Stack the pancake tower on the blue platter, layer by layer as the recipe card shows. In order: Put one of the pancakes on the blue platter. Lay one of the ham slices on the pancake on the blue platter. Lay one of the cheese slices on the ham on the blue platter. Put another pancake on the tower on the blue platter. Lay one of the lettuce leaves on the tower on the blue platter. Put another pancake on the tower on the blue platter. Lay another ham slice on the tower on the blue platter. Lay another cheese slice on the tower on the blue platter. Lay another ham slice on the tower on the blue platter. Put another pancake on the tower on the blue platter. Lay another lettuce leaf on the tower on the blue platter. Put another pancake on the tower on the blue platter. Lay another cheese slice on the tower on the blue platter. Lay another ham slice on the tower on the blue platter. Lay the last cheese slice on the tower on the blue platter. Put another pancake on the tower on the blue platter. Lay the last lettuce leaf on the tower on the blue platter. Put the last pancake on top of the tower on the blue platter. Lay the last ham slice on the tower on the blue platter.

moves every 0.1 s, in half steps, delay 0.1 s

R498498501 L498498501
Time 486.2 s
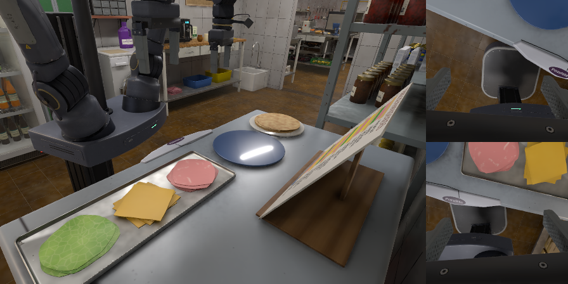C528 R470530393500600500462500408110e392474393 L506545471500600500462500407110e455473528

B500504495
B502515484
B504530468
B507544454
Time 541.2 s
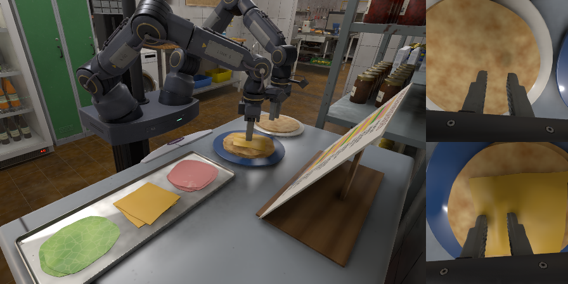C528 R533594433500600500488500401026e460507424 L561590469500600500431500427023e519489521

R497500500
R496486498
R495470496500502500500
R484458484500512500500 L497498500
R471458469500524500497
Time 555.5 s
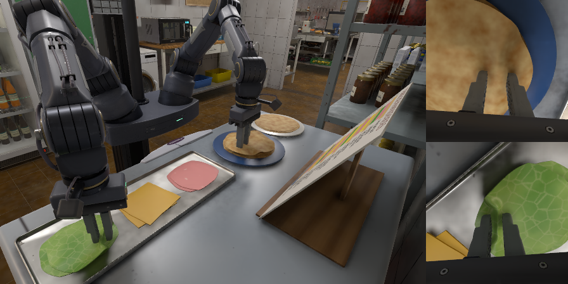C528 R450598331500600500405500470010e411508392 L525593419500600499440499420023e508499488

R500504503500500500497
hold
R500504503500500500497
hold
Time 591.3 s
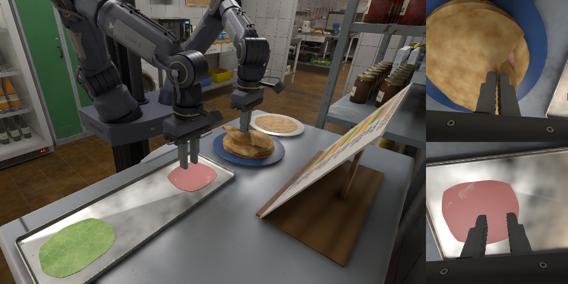C528 R484585372500600500429500429023e420494406 L525584418500600500440500420003e508498490

R434504420500530500500e473516475 L506536508
R435504421500530500500e474520474 L506524508
R435504421498530501500 L502510506
R435502421498528501500
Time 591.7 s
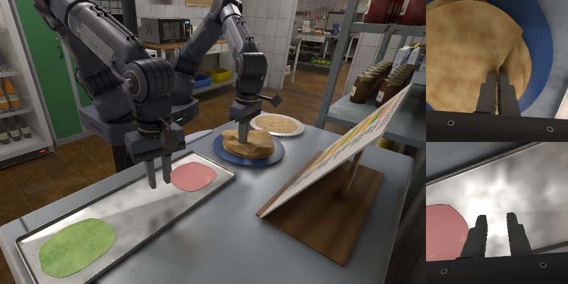C528 R469586354501600501415501448023e414497401 L525590419500600500440500420003e509499489

R434504420500530500500 L502504506
R439506423500530500500
R444516431498530501500
R455524446498530501500
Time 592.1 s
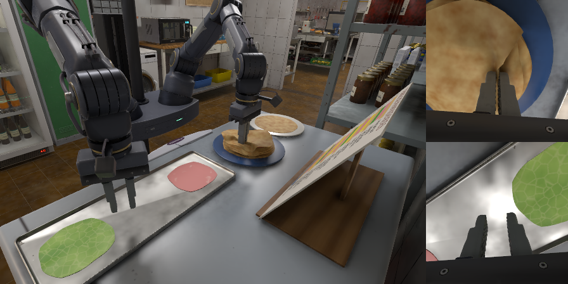C528 R455588336500600500405501468023e411503395 L525590419500600500440500420003e509499489

R469526463500530500500
R479522478500526500500
R490512490498516501500
hold
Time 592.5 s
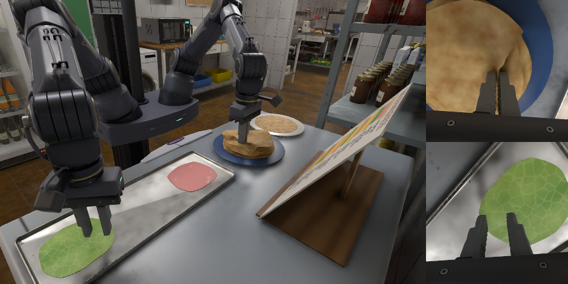C528 R449594328500600501401500488023e412508392 L525590419500600500440500420003e509499489

hold
R500496503
hold
hold
R501496504
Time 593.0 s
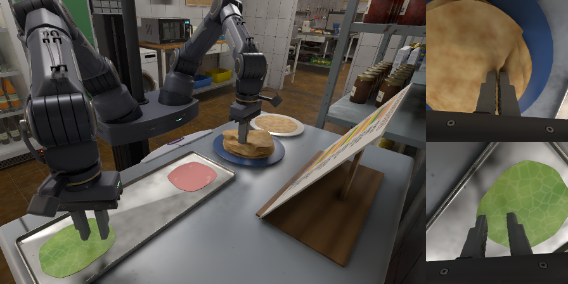C528 R448594328500600500401500489023e412508392 L525590419500600500440500420003e509499489

hold
hold
hold
R501514504500496500500
R501530504500492500500
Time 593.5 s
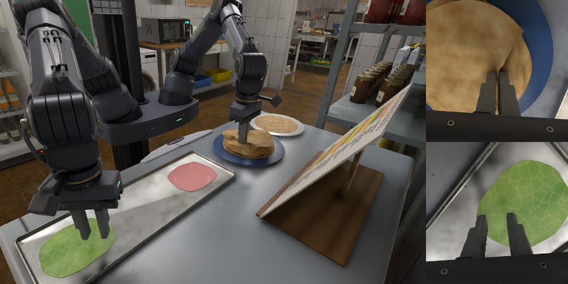C528 R449594328500600500401500489023e412508392 L525590419500600500440500420003e509499489

R501528504500494500500
R501518504499496498500
R500508503
R500506503500498500497
